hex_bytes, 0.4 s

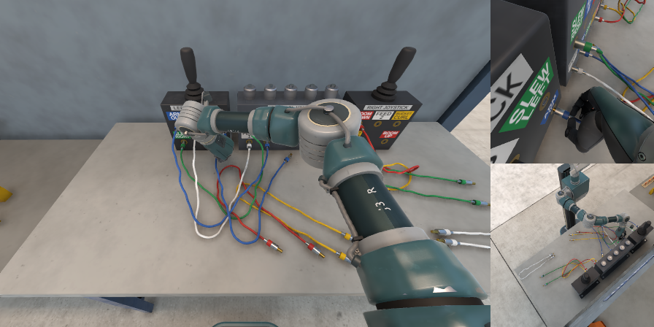R -101 481 505, -34 85 40, 93 37 0, 0, tips 18 37 106, 19 55 108, 7 44 68, -10 40 60, -21 39 54. Base. Head 0 47. Camera 516, 0 73 68, 100 0 0

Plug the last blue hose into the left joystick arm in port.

83C7F87F8800800800FEF81083E7CA8177BD7C68008017DD80280B7DF7F880F7E3800800800800800
